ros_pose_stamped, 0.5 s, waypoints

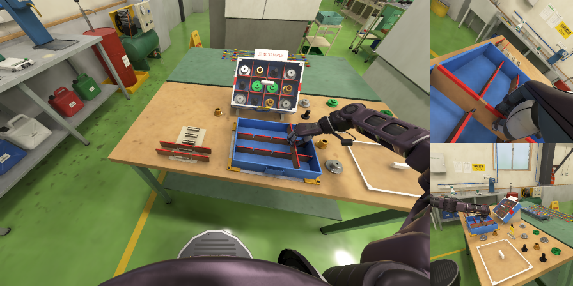R 486 -328 61, 2 10 -99, 23 97 10, 0, tips 12 35 104, 20 45 105, 6 46 105, -9 36 47, -18 35 43. Base. Head 0 52. Camera 126 -3 532, 62 0 -79, 0 -100 0
pose: {position: {x: 0.4865, y: -0.3279, z: 0.0613}, orientation: {x: 0.115, y: 0.992, z: 0.052, w: 0.004}}
gripper: {position: 0.0000}
thumb: {thumb_x: 0.0117, thumb_y: 0.0355, thumb_z: 0.1038}
index: {index_x: 0.0202, index_y: 0.0449, index_z: 0.1055}
middle: {middle_x: 0.0056, middle_y: 0.0457, middle_z: 0.1050}
ring: {ring_x: -0.0086, ring_y: 0.0357, ring_z: 0.0472}
little: {little_x: -0.0182, little_y: 0.0350, little_z: 0.0429}
base: {forward: 0.0000, left: 0.0000, turn_left: 0.000}
head: {pan: 0.000, tilt: 0.907}

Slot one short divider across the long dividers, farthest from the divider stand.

pose: {position: {x: 0.4872, y: -0.3282, z: 0.0347}, orientation: {x: 0.115, y: 0.992, z: 0.052, w: 0.005}}
thumb: {thumb_x: 0.0118, thumb_y: 0.0329, thumb_z: 0.1039}
index: {index_x: 0.0201, index_y: 0.0470, index_z: 0.1055}
middle: {middle_x: 0.0057, middle_y: 0.0478, middle_z: 0.1051}
ring: {ring_x: -0.0089, ring_y: 0.0351, ring_z: 0.0468}
little: {little_x: -0.0179, little_y: 0.0351, little_z: 0.0429}
head: {pan: 0.000, tilt: 0.905}
